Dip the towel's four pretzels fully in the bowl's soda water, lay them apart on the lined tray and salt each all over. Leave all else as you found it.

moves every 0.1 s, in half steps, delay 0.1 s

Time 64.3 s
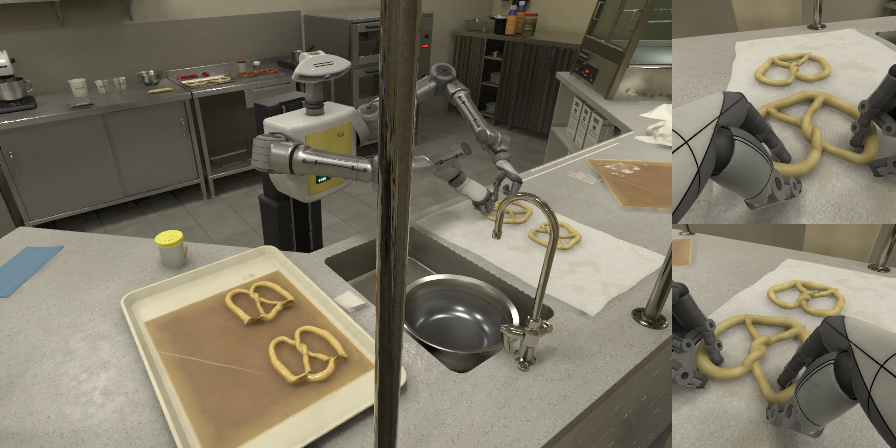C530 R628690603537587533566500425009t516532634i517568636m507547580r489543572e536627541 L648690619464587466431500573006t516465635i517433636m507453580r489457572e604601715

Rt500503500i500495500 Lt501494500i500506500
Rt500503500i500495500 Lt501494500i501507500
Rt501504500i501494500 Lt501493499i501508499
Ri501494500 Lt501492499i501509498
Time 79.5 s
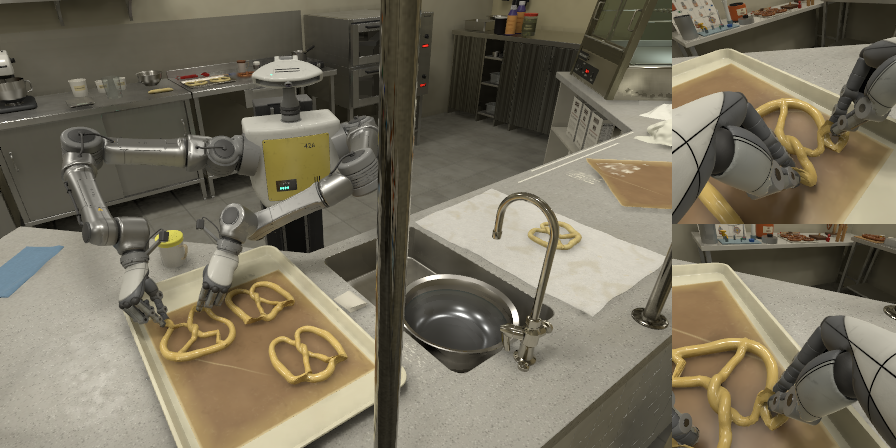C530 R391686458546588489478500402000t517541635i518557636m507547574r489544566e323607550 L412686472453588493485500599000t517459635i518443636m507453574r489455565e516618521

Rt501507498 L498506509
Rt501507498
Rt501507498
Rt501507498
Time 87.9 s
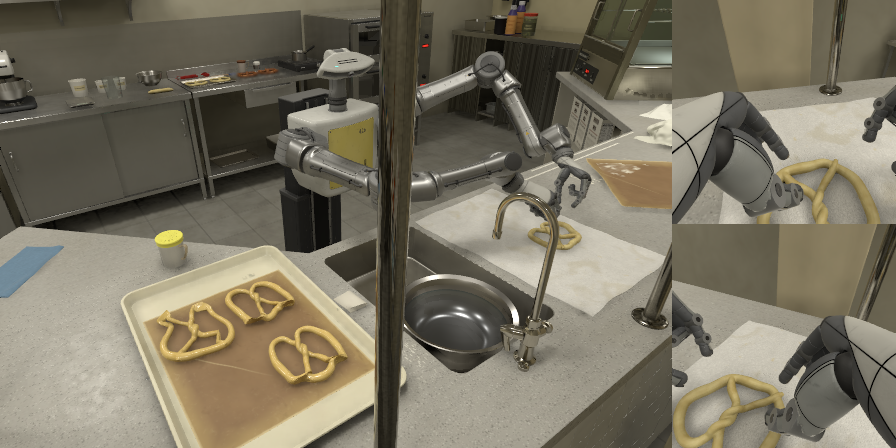C530 R658667551544585530569490428018t515526634i516575636m507547580r489543571e535631523 L682667571467584456431510572018t515473635i516425636m507453580r489456572e636584674

hold
hold
hold
hold
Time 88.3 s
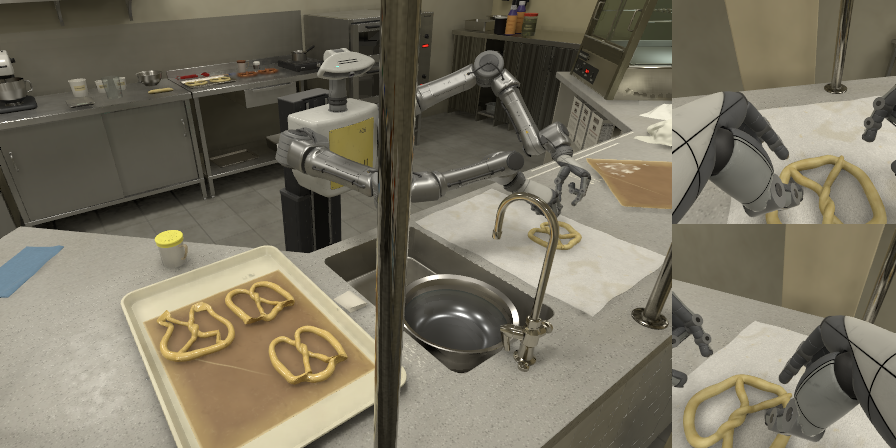C530 R658667551544584530569490428018t515526634i516575636m507547580r489543571e536631523 L682667571468584457431510572018t515473635i516425636m507453580r489456572e636584674

hold
hold
hold
hold
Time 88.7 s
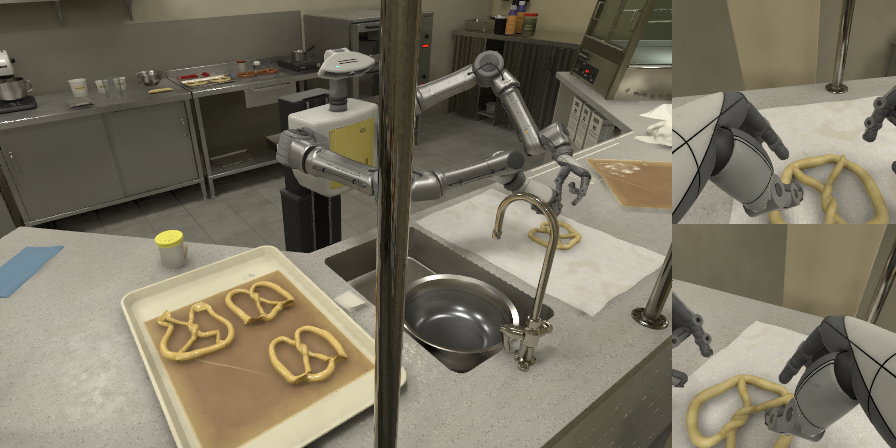C530 R659667551544584530569490428018t515526634i516575636m507547580r489543571e536631523 L683667571468584457431510572018t515473635i516425636m507453580r489456572e636584674

hold
R509514489498504499500t500499500i500502500 L506514481498504499500t500501500i500499500e513528476
R521532476497506497500t499495500i500505500 L514532462498506496500t499503500i500497500e523554462
R532546467494508498500 L522546447497508495500e528572450
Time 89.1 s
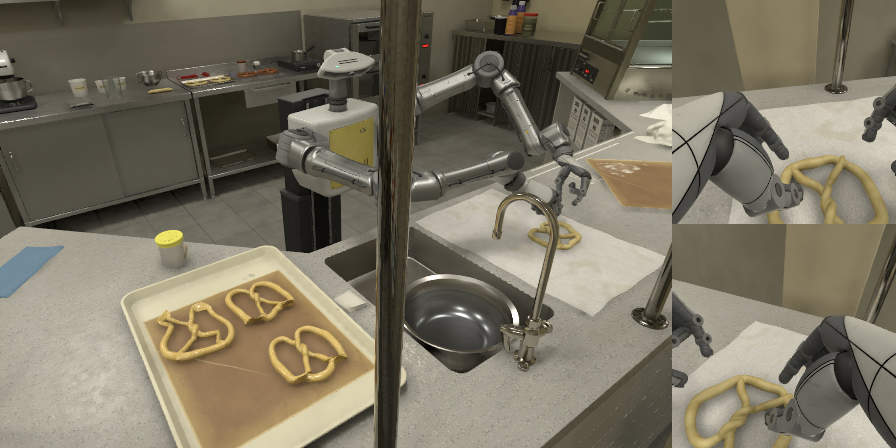C530 R659667550545584530568489428019t515526634i516575636m507547580r489543571e536631524 L683667570468584457432511572018t515473635i516425636m507453580r489456572e637586673

R533548465494508498500 L524548444497508495500e525576447
R526546473494508498500t500499500 L519548453497506495500e519572450
R518544479496508499500 L512546465497504495500e514564456
R510540488 L504542477498502496500e510554467
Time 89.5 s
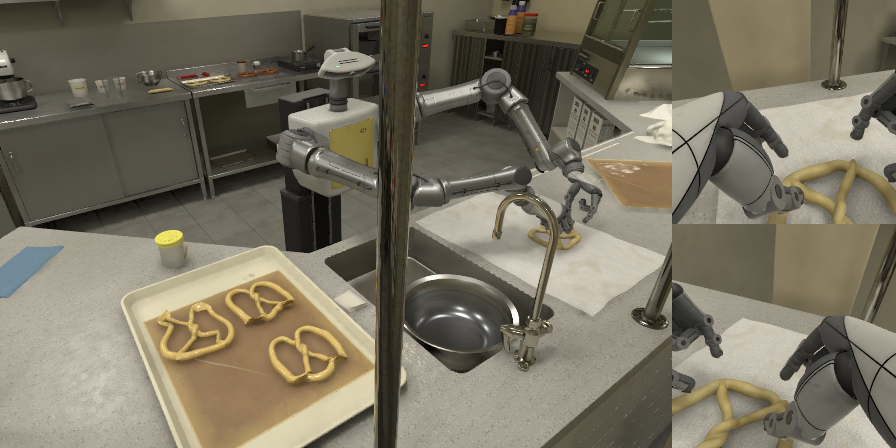C530 R667679543547585524564486424025t514522634i516580636m507547580r489543571e541637531 L689679558468585458437514576022t514476635i516422636m507453580r489456572e642602662

R505538494497502497500 L499538486
R501538498497502500500 L497536495500500497500
R499532502 L496532499
R497518503 L497518500
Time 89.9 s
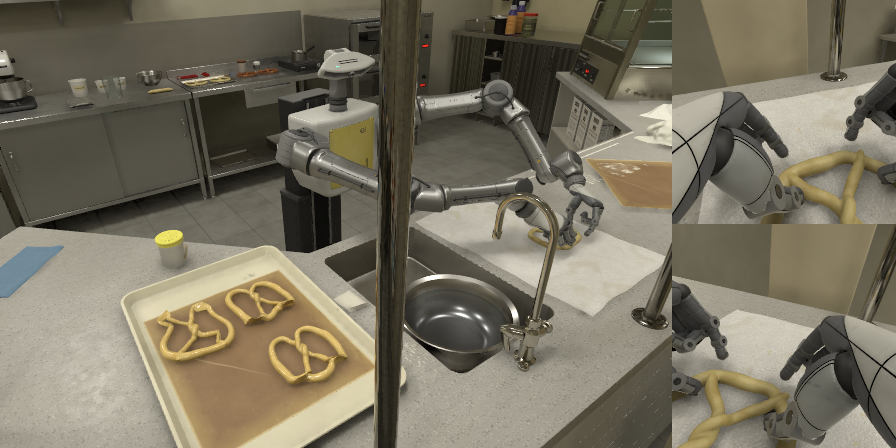C530 R669687541548585522563485424025t514522634i516580636m507547580r489543571e542639533 L689687556469585458438515577022t514476635i516422636m507453580r489456572e643607660

hold
L494500500501500498500
R496500499
Rt500499500 L497500500t500501500
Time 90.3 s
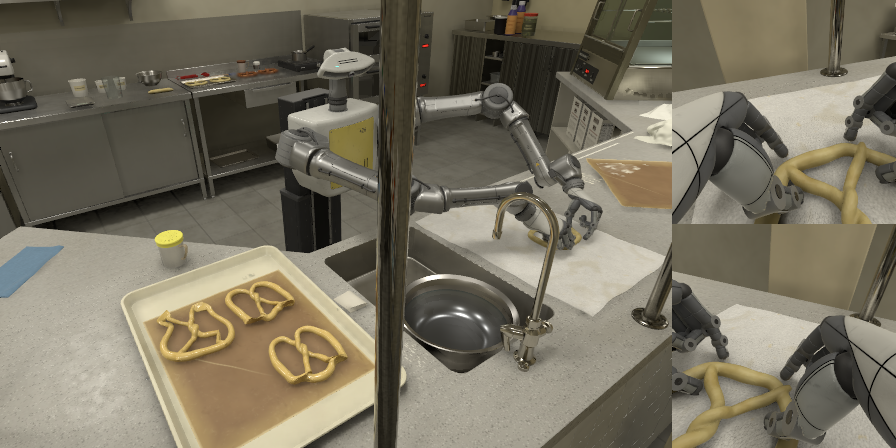C530 R669689542547585521562485423024t514523634i516580636m507547580r489543571e543640534 L689689556470585458438516577022t514476634i516422636m507453580r489456572e644609660

Rt501502500i500498500 Lt500497500i500503500
Rt501505500i500494500 Lt501494500i500506500
Li500506500
Rt501505500i500494500 Lt501495500i500506500
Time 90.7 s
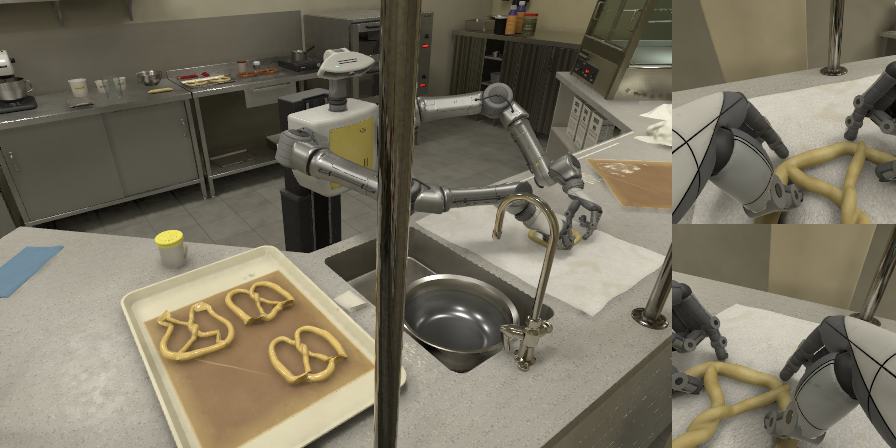C530 R669689542547586521562485423022t514524634i517577636m507547580r489543571e543640534 L689689556470586458438515577018t515473634i516425636m507453580r489456572e643609660

Rt501504500i500494500 Lt501495500i500506500
Rt501504500i500494500 Lt501495500i501507500
Rt501504500i500493500 Lt501494500i501508500
Rt501505500i501493500 Lt501493499i501508499
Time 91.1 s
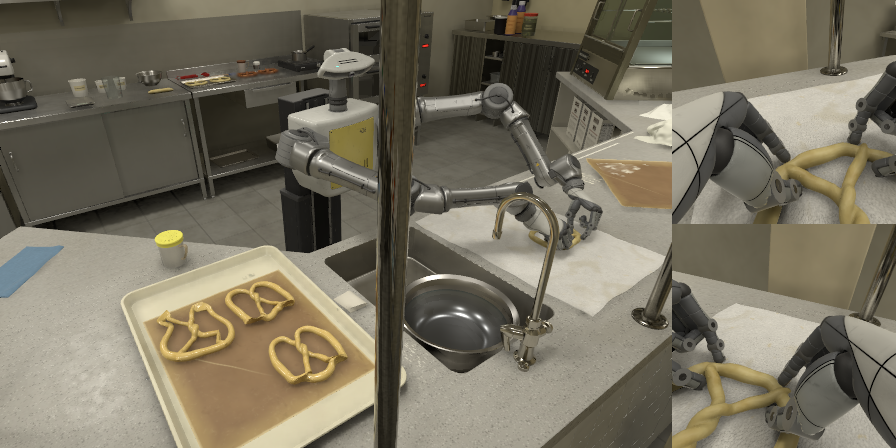C530 R669689541547586521562485423014t515529634i517571636m507547580r489543571e543640534 L689689556470586458438515577010t515469635i516431636m507453580r489456572e644609660

Ri501492499 Lt501493499i501509499
Rt501505500i501492499 Lt501493499i501509499
Rt501505500i501493499 Li501508499
Rt501505500i500494500 Lt501494500i500504499
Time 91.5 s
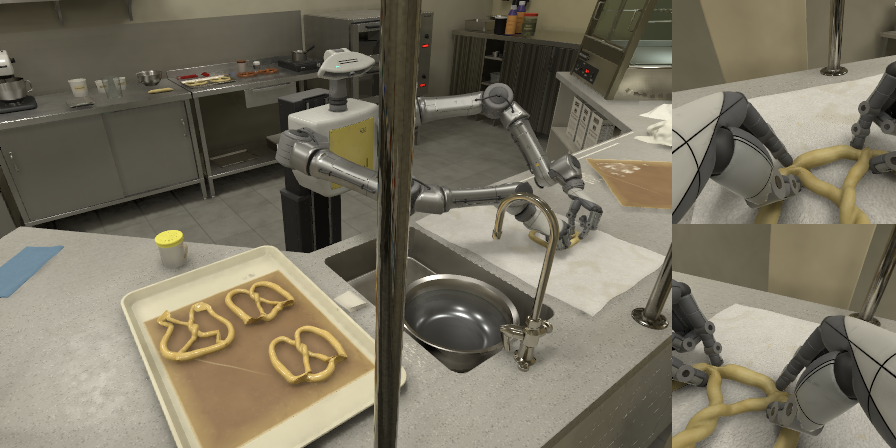C530 R669689541547586521562485423006t516533635i517564636m507547580r489543571e543640534 L689689556470586458438516577003t516464635i517437637m507453580r489456572e644609660

Rt501506500i500493500 Lt501495499i501507498r500500499
Rt501507500i501492499 Lt501493498i501509498m500500497r500500497
Rt501507499i501490497
Rt501507499i501495499 Lm500500496r500500497
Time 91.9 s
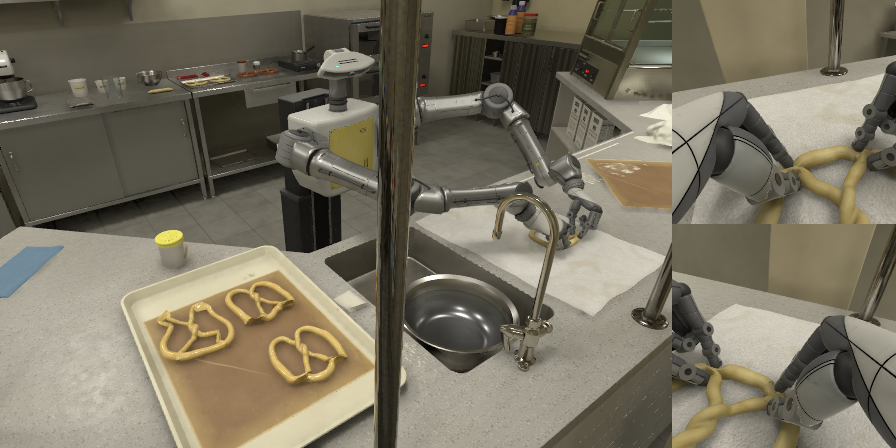C530 R669689542547586521562485423001t516536635i517560637m507547580r489543571e543640534 L689689556470586458438516577000t516463635i517439637m507453580r489456570e644609660

Rt501508498i501491498m500500499r500500499 Lt501494498i502508497m500500497r500500497
Rm500500497r500500497 Li501508498m500500497r500499497
Rt501508497m500500496
Rr500500497
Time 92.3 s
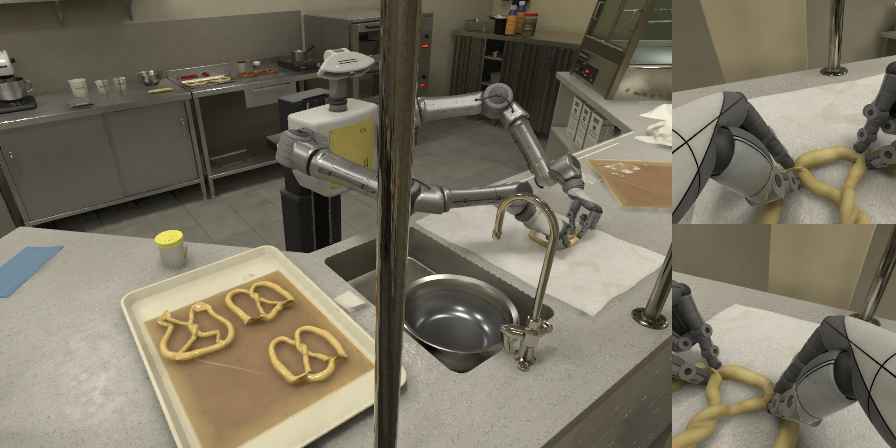C530 R669689542547586521562485423000t516538635i518557636m507547579r489543570e543640534 L689689556470586458438516577000t516462634i518441636m507453575r489456566e644609660

Rt501508498m500500497r500501498
Rt501508498i501494498r500501498 Lt501494499
Rt501508498m500500498
Rt501509498i501494498
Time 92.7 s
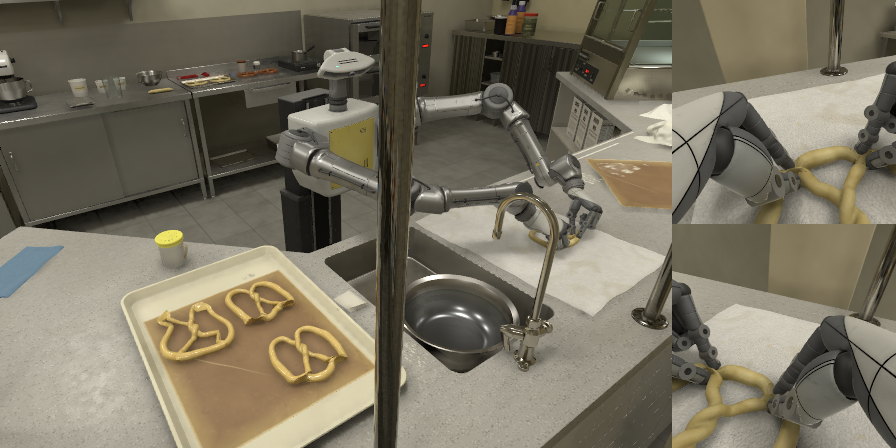C530 R669689542547586521562485423000t516538635i518555636m507547575r489544567e543640534 L689689556470586458438516577000t516462634i518442636m507453574r489455566e644609660

R495490503i501494498r500500499 L495492503t501493498i501507498
R484452515500502500500 L485452514
R471404528500504503500t501510498i501494498 L472404523503502500500
R452364525502506504500 L452362519506504500500e472390520
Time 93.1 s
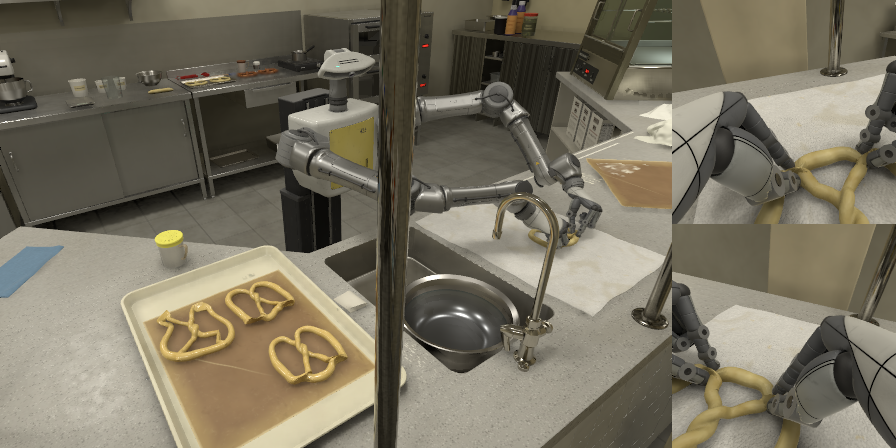C530 R668684543547586521562485423000t516538635i518554635m507547574r489544565e541635531 L688684557470586458438515577000t516462635i518443636m507453574r489455566e642601664

R431346506502508504500 L431348503506504500500e464388514
R404350470502510507500t501511497i501493498 L405352466507506501500e458396490
R378366434503510508500 L380368428509508502500e447392451
R350406402503512508500e387456405 L349408396509508502500e442402418
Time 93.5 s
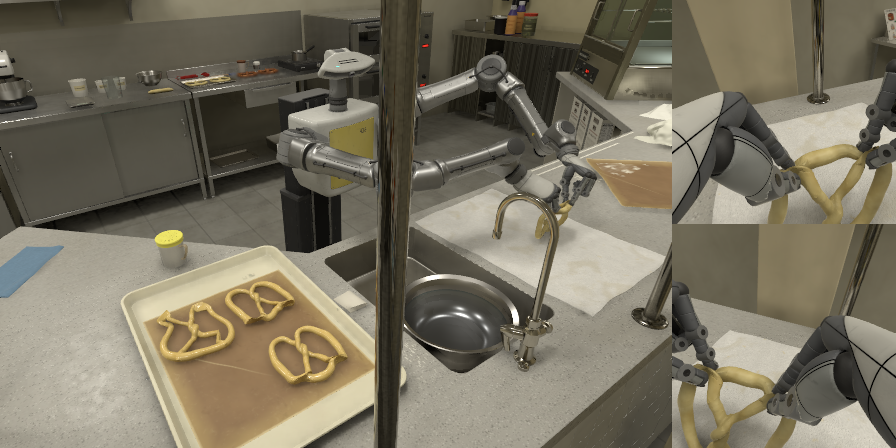C530 R655658543546587519557487419000t516538636i518554635m507547574r489544565e535622522 L676658557469587461440514579000t516462635i518443636m507453574r489455565e636584667

R326446383503512508500 L327446379510508501500e440422398
R311478379505512510500 L314478376510508501500e441446385
R309490379505512510500 L314490376507508501500e433460376
R310496380505512510500 L313496377507508501500e420468367
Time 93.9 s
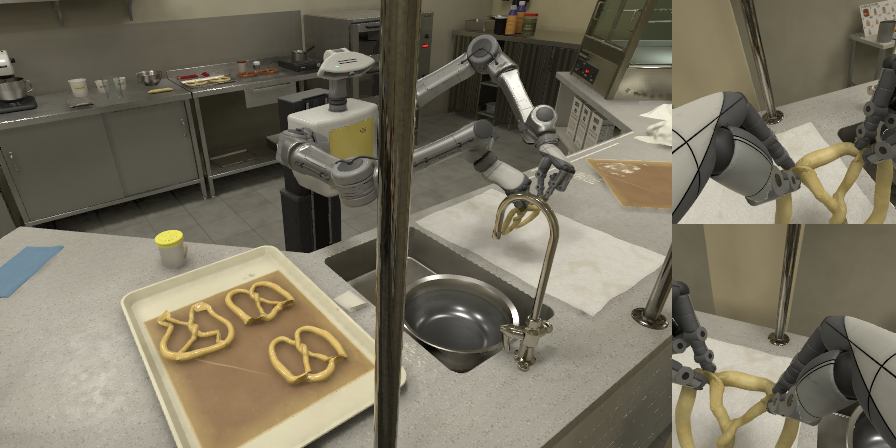C530 R617645518543589517550492414000t516539636i518555635m507547574r489544565e497616498 L638645531466589470445507583000t516462635i518443636m507453574r489455565e620564643

R310498380505510510500 L313496377507506498500
R308498376505512510500 L312496374507506498500
R313506380503512508500 L317506378506506500500
R338546397502510510500 L342546395507506498500
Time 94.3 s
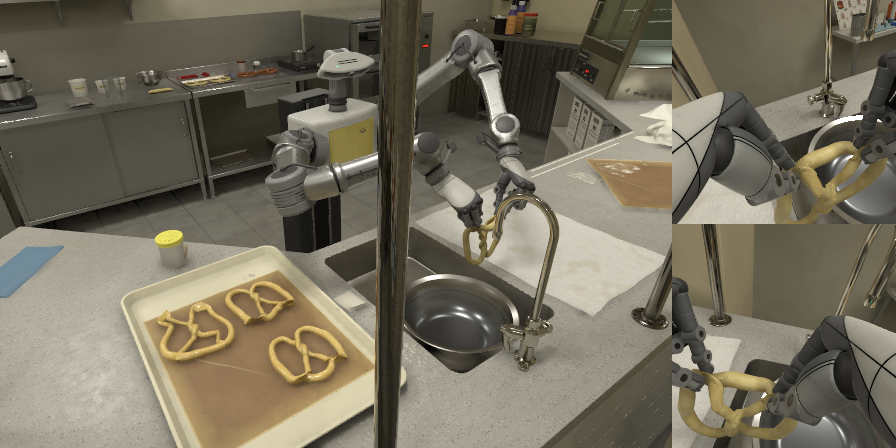C530 R583645496541590516543496410000t516539636i518555635m507547574r489544565e467615493 L604645508465591476448503585000t516462635i518443636m507453574r489455565e603559621

R374596420502508510500 L375596418505504497500
R432642454499504510500 L433644452504502495500e510610416
R480666480498502509500 L481668479501500496500e570642444
R512658486498500509500 L516662488501500496500
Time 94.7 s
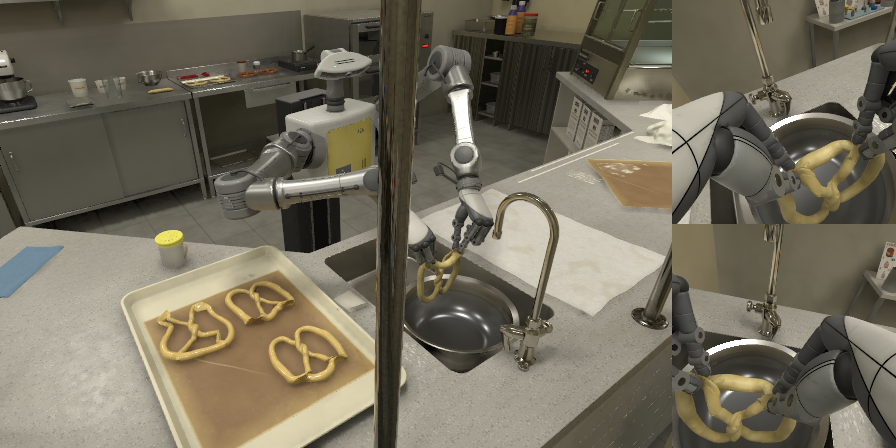C530 R556663478537592515538500408000t516539636i518555635m507547574r489544565e441620495 L577662490467593482451500587000t516462635i518443636m507453574r489455565e587570598

R519636475 L527636475500500497500
R518610460497500503500 L524610463
R521592452 L524594454e496618459
R526582451 L531586452500498497500e483614462
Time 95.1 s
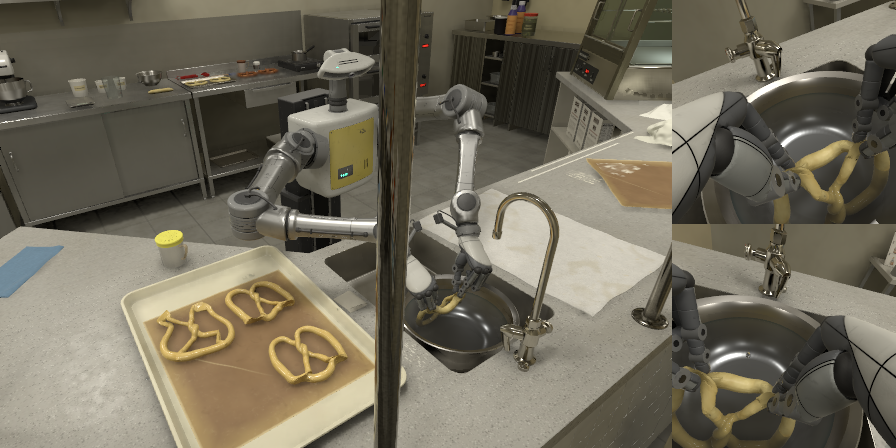C530 R559693473532594514539501408000t516539636i518555635m507547574r489544565e446633494 L580692485469594484452499587000t516462635i518443636m507453574r489455565e596596590

R528576455499502502500 L535580456e475608468
R519548472 L525550474e477572478
L512518492497500497500e491536492
Le497512497
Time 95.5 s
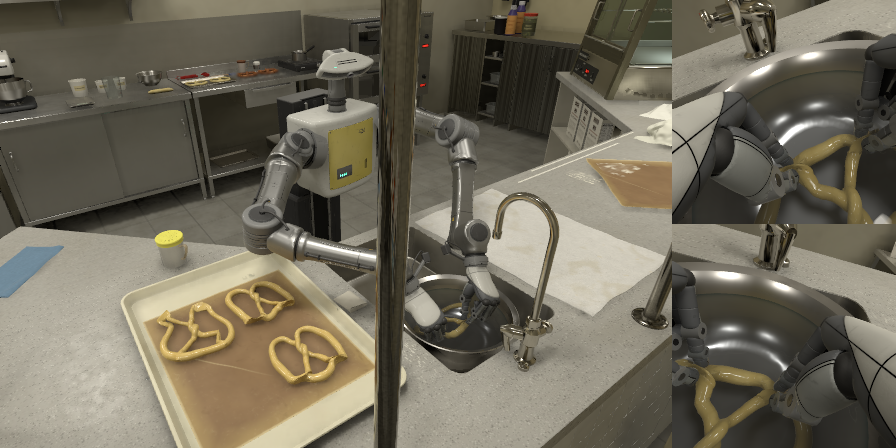C530 R564709464531594514538501408000t516539636i518555635m507547574r489544565e453642494 L585708476469594485451498587000t516462635i518443636m507453574r489455565e591614583

hold
R500496503498500499500
hold
hold
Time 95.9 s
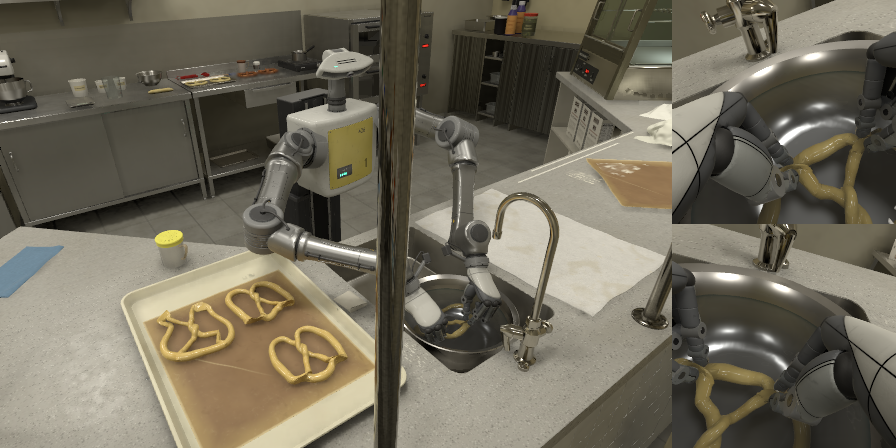C530 R564708464532594513538500408000t516539636i518555635m507547574r489544565e453642494 L586708475470594484451500587000t517462635i518443636m507453574r489455565e592615583

hold
hold
R502496504 L499498510
R502496507 L502498513
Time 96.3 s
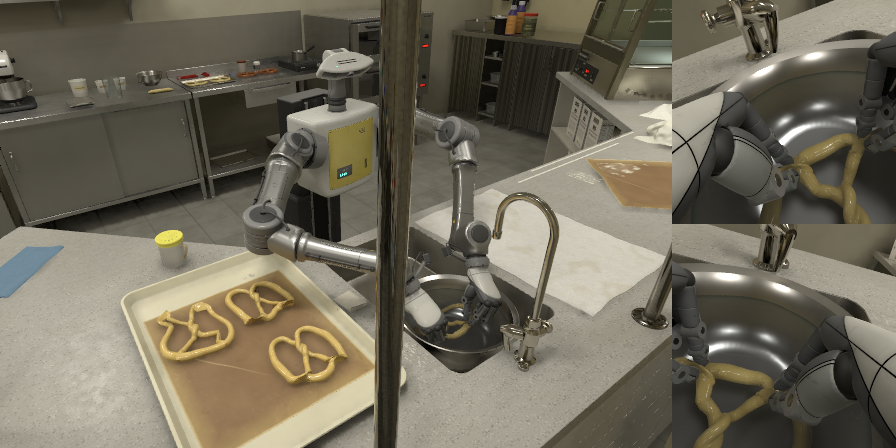C530 R564708464532594513538500408000t516539636i518555635m507547574r489544565e453642494 L586708475470594484451500587000t517462635i518443636m507453574r489455565e592615583

L502498513
hold
hold
hold
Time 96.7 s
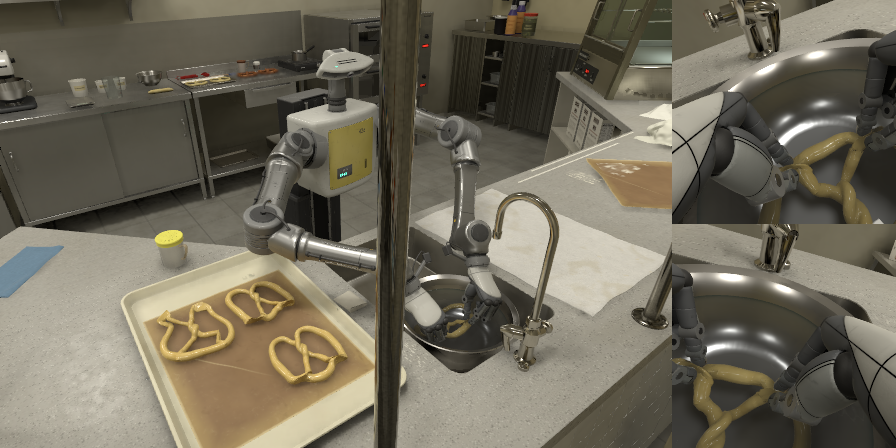C530 R565708464532594513538500408000t516539636i518555635m507547574r489544565e454642494 L586708476470594484451500587000t517462635i518443636m507453574r489455565e594615584

R502498504 L499498507
R506498505 L503498508500498500500 B500500499
R511496509 L508498512 B500499497
R514496512500498500500 L512498516 B500498495
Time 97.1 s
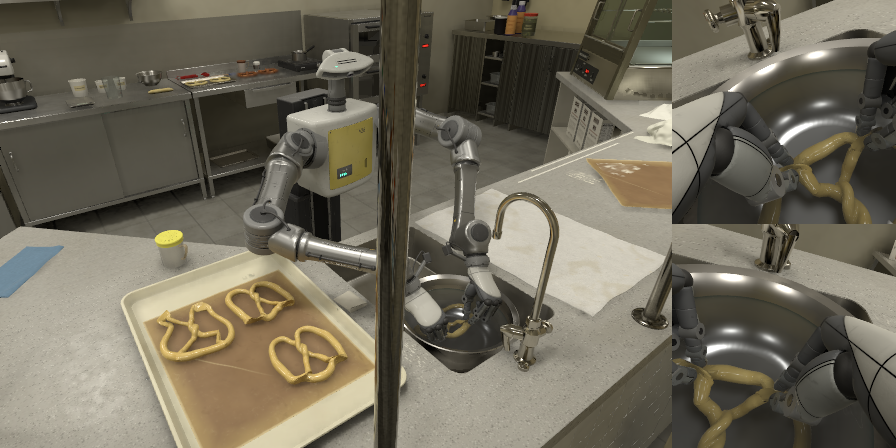C530 R565708464532594513538500407000t516539636i518555635m507547574r489544565e454642494 L586708476470594484451500587000t517462635i518443636m507453574r489455565e594615584

R518498513500496500500 L517500520500498500500 B501497494
R524498515 L523500522500496500500 B501496493
R531498519500496500500 L527500526500496500500 B501496491
R534498522498496499500 L532498528500496500500 B501495489
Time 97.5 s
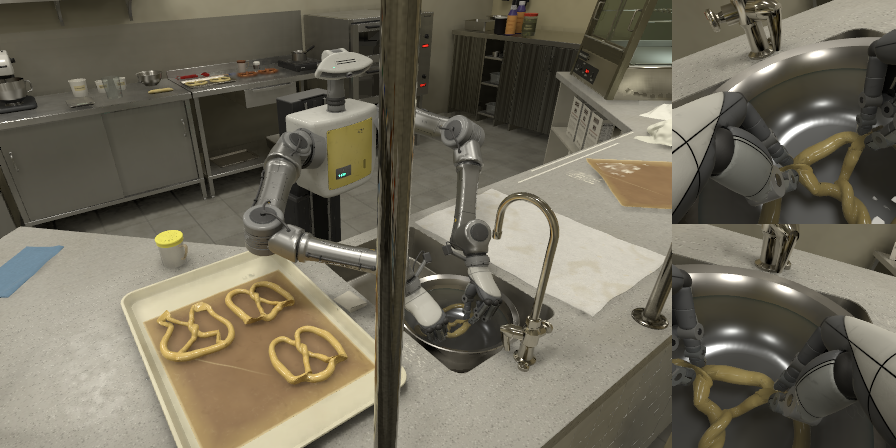C530 R565708464532594513538500408000t516539636i518555635m507547574r489544565e454643493 L587708476470594483451500587000t517462635i518443636m507453574r489455565e598615584

R537498527498494499500 L533498532500494500500e530500521 B501495487
R542498528500494500500 L538498536499494502500e534498524 B501494486
R546498529500494500500 L544498538500494500500e537502524 B501494485
R551496533500494500500 L550500540500494500500e540502530 B501493484
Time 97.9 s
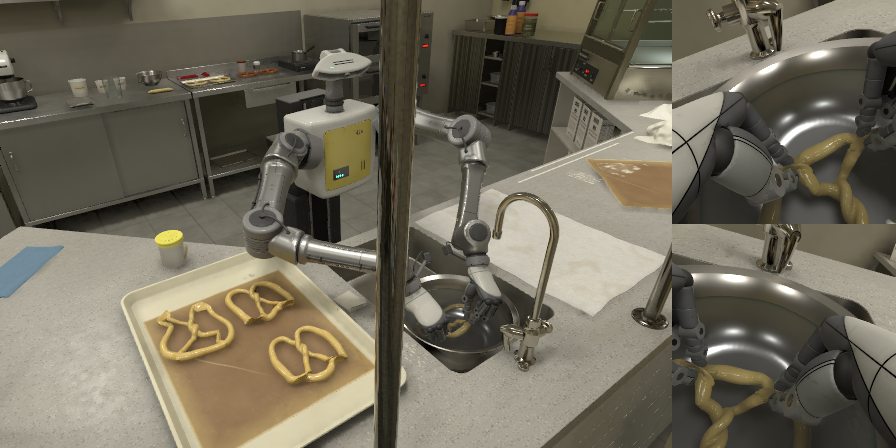C530 R565708464532594513538500408000t516539636i518555635m507547574r489544565e453644493 L587708476471594483451500587000t517462635i518443636m507453574r489455565e602615584

R555498537500492500500 L551500542500492500500 B501492482
R558496537500492500500 L554498544500492500500 B501491481
R561498540498492499500 L554498547502492501500 B501491480
R565498541498492499500 L560500550502492501500 B502491479
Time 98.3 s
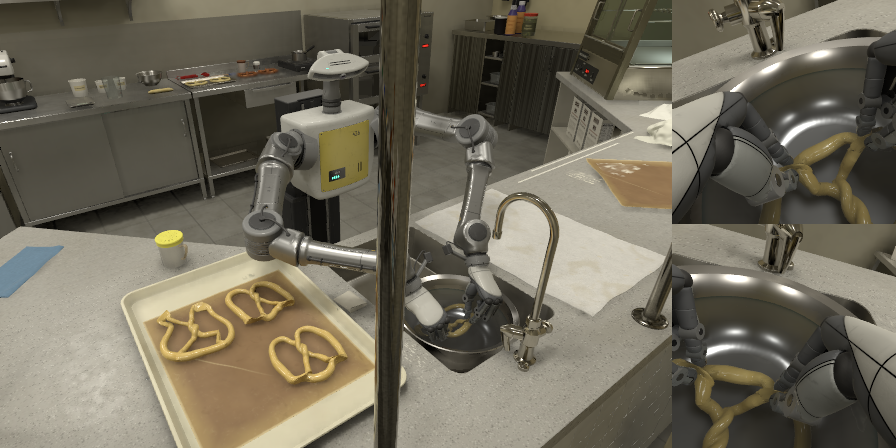C530 R566708465532594514539500408000t517539636i518555635m507547574r489544565e453646492 L587708477471594483450501587000t517462635i518443636m507453574r489455565e608615583

R568498543499492502500 L563500552500492500500e544498541 B502491478
R571498543500490500500 L568498553500492500500 B502490477
R571498546500490500500 L568500553500490500500 B501489476
R573496547498490499500 L568498556500490500500 B501489476
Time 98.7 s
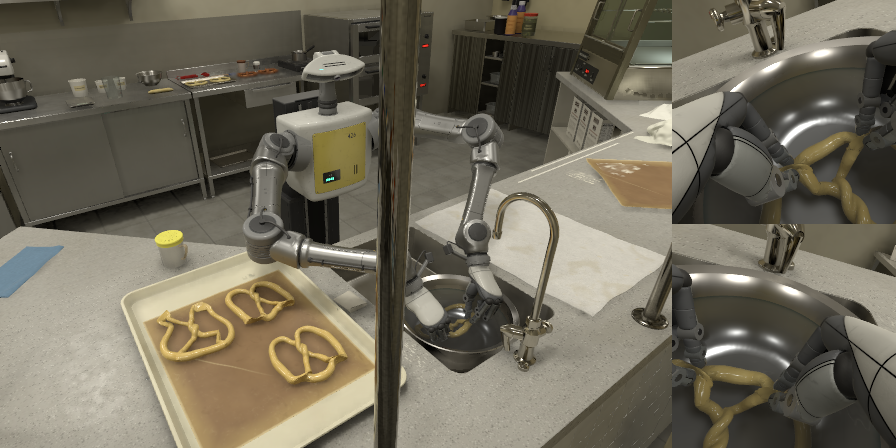C530 R566708465532594513539500408000t517539636i518555635m507547574r489544565e453648492 L588708477471594483451500587000t517462635i518444636m507453574r489455565e612614581

R574496549498490499500 L568498556500490500500 B502489475
R576496550500490500500 L572498557502490501500e542494549 B502489475
R577498548500490500500 L572500557502490501500e539494547 B502489475
R577500548500490500500 L572500557500490500500e540496551 B502489475
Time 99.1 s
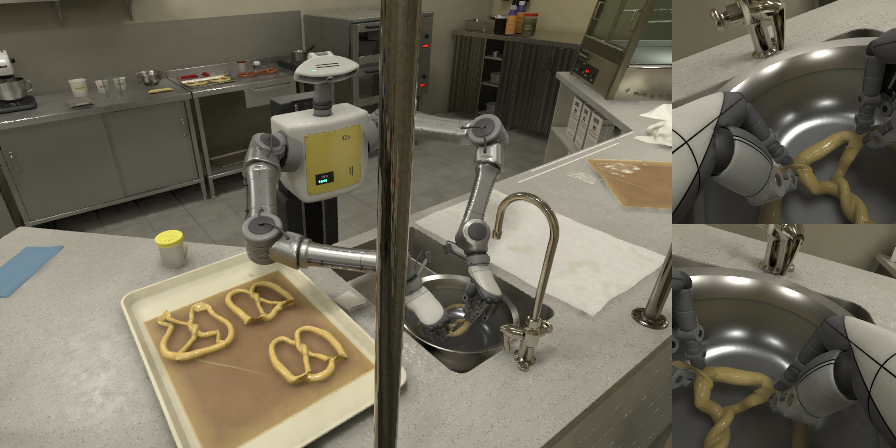C530 R566708465532594513539500408000t517539636i518555635m507547574r489544565e453648492 L588708477471594483450500587000t517462635i518444636m507453574r489455565e615614581

R577496551498490499500 L572498560500490500500 B502489474
R576498550498490499500 L572500557500490500500 B501489474
R576498550498490499500 L571498559500490500500 B501489474
R574498549500490500500 L571498559502490501500 B502489474
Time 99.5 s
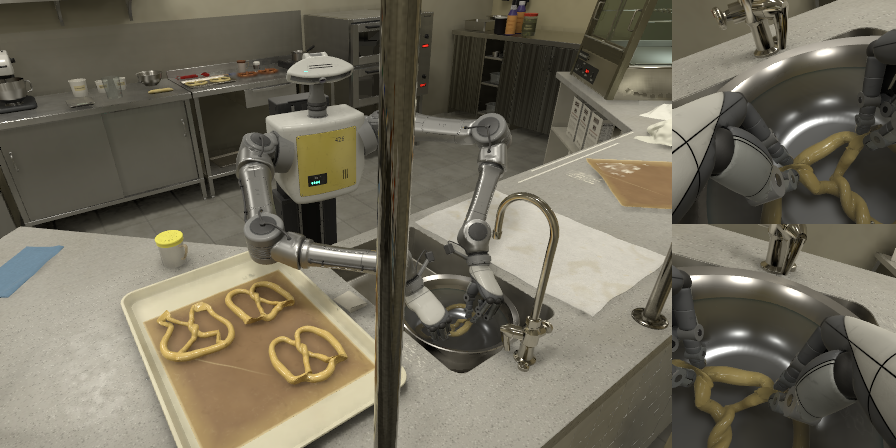C530 R567708465532594513539500408000t517539636i518555635m507547574r489544565e454649494 L588708478471594483450501587000t517462635i518444636m507453574r489455565e617614580

R574498549500490500500 L569498555502490501500e531492550 B502489475
R574498546500490500500 L568500553500490500500e527492548 B502489475
R571498546498490499500 L566498552500490500500e527496548 B502489476
R568494543500490497500 L565498554500490500500 B502490476
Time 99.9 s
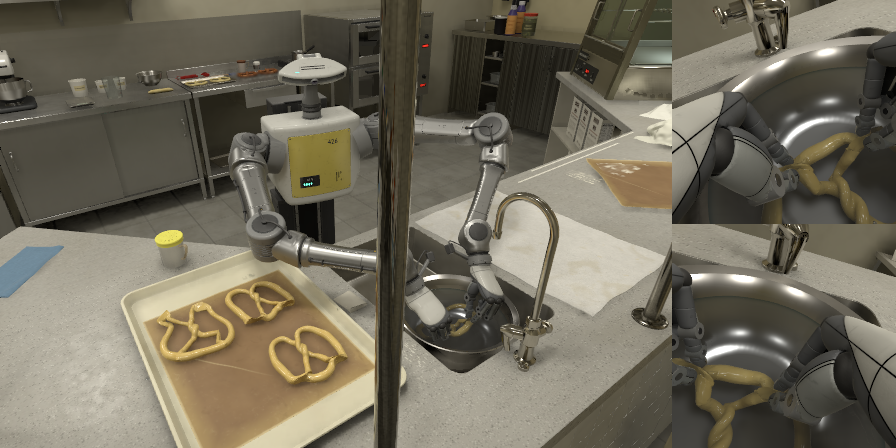C530 R567708465531594513539500408000t517539636i518555635m507547574r489544565e455649497 L588708478470594483450500587000t517462635i518444636m507453574r489455565e617613579

R565498544500490497500 L562498551501492498500 B501490478
R564498542500492500500 L559500551501492498500 B501490478
R560496541500492500500 L556498546500492500500 B501491479
R555496537498492499500 L553498543500492500500 B502491480
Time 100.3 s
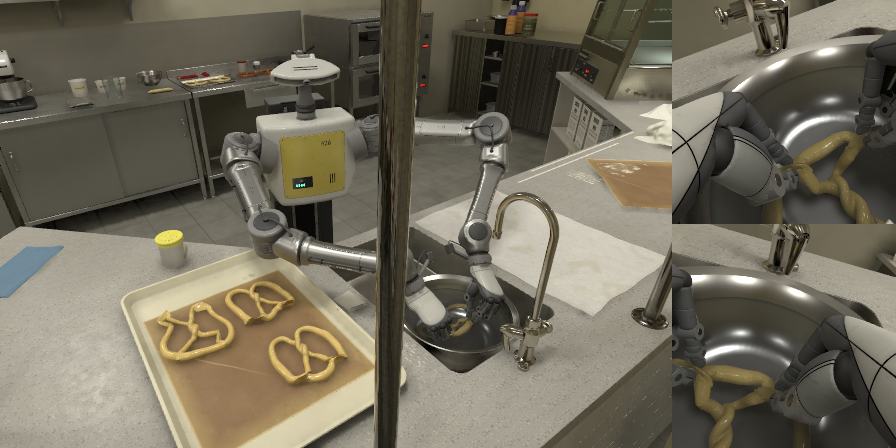C530 R567708466531594514539500408000t517539636i518555635m507547574r489544565e456649500 L589708478471594483450500587000t517462635i518444636m507453574r489455565e617612579

R555498534498492499500 L551498542500492500500 B502492481
R551498533498494499500 L548498539500492500500e514494533 B501492482
R546498532500494500500 L542498537500494500500e510492528 B501493483
R542496531500494500500 L539496534500494500500e512498529 B501493485
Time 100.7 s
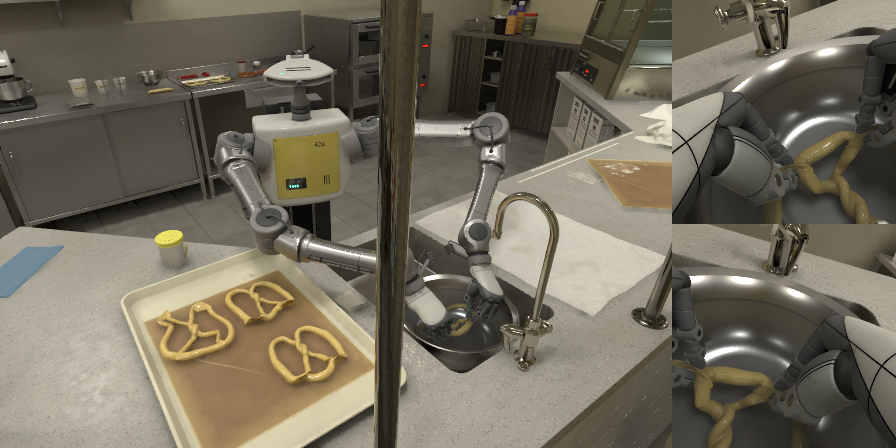C530 R567708465531594513539500408000t517539636i518555635m507547574r489544565e456648504 L589708478471594482450500587000t517462635i518444636m507453574r489455565e616612579

R539496526 L535496530502494501500 B501494487
R534498522498496499500 L533500526502496501500 B501495488
R529498522498496499500 L527498524500496500500 B501496490
R522498517498496499500 L524498521 B501496491
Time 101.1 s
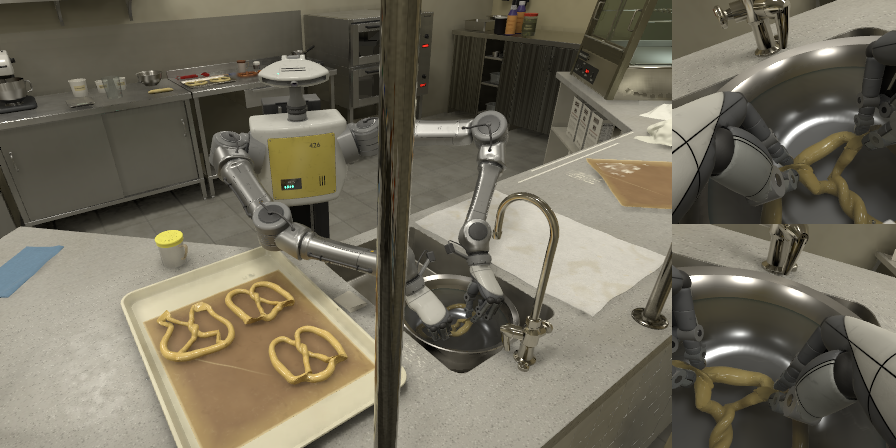C530 R567708465531594513539500408000t517539636i518555635m507547574r489544565e458648508 L588708478470594483450500587000t517462635i518444636m507453574r489455565e615611579

R520498517 L518498519501496498500 B500497493
R514496512500498500500 L514498515 B500497494
R509498511 L508496509500498500500 B500498496
R503496505 L505498507 B501499497
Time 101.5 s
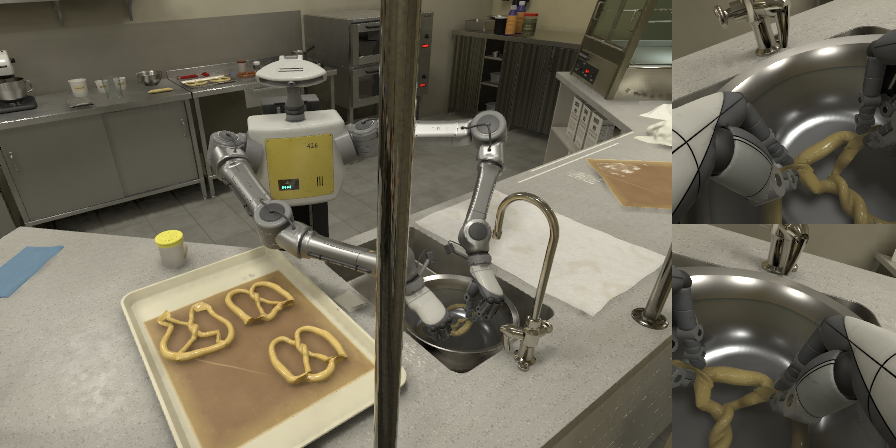C530 R567708465531594513539500408000t517539636i518555635m507547574r489544565e458648509 L588708478471594483450500587000t517462635i518444636m507453574r489455565e614611579

hold
R500498503
hold
R496496505
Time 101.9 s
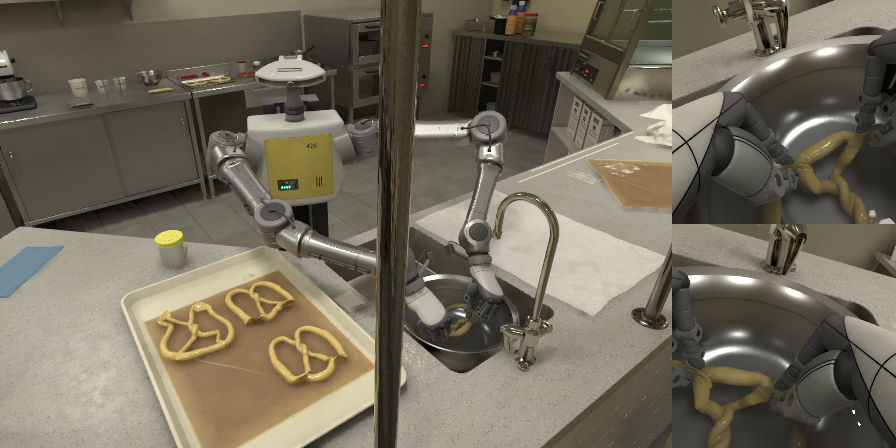C530 R567708465531594513539500408000t517539636i518555635m507547574r489544565e459648510 L588708478470594483450500587000t517462635i518444636m507453574r489455565e614611579

hold
hold
hold
R481458518 L481458516
